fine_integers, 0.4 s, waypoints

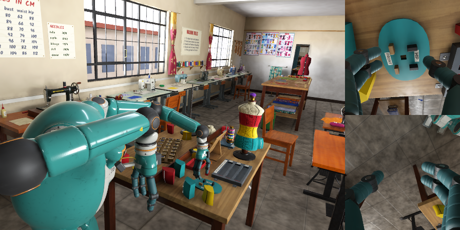R 286 -332 1073, 1 -1 -100, -40 92 -1, 58, tips 0 -38 146, 12 37 147, -12 37 147. L 594 196 846, 8 -10 -99, 74 67 -1, 63, tips 0 41 145, 12 -40 146, -12 -40 146. Base. Camera 288 -919 1492, 11 96 -27, 99 -10 5
28647,-33174,107257,-6408,30673,-125,5802,0,-3812,14566,1151,3700,14678,-1152,3700,14678,59374,19603,84592,12302,27666,-962,6349,0,4081,14527,1151,-3992,14633,-1151,-3963,14632,0,0,0

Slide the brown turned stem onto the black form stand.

28666,-33155,107267,-6378,30685,-122,5821,0,-3844,14570,1151,3739,14681,-1152,3739,14681,59105,19821,80535,12275,27659,-930,6399,0,4105,14528,1151,-4041,14635,-1151,-4042,14634,-15,11,0
